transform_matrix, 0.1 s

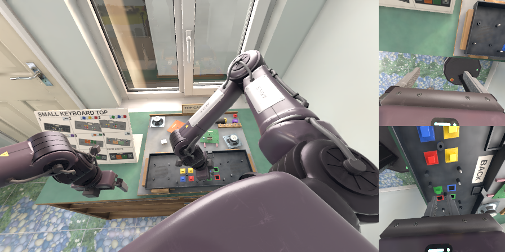R 276 -256 73, -19 -35 -92, 85 -53 3, 24. L 404 124 174, 0 0 -100, -50 -86 0, 110. Base. Head -33 51. Camera 119 -42 732, 52 -34 -78, -55 -84 0
right matrix: 0.495 0.847 -0.193 0.276 0.771 -0.531 -0.351 -0.256 -0.400 0.025 -0.916 0.073; gripper: 0.024
left matrix: 0.865 -0.502 -0.002 0.404 -0.502 -0.865 -0.001 0.124 -0.001 0.002 -1.000 0.174; gripper: 0.110
base: 0.000 0.000 0.000
head: -0.580 0.891

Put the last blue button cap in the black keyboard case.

right matrix: 0.636 0.758 -0.146 0.306 0.686 -0.642 -0.342 -0.278 -0.353 0.118 -0.928 0.082
left matrix: 0.865 -0.502 -0.002 0.404 -0.502 -0.865 0.000 0.124 -0.002 0.001 -1.000 0.174
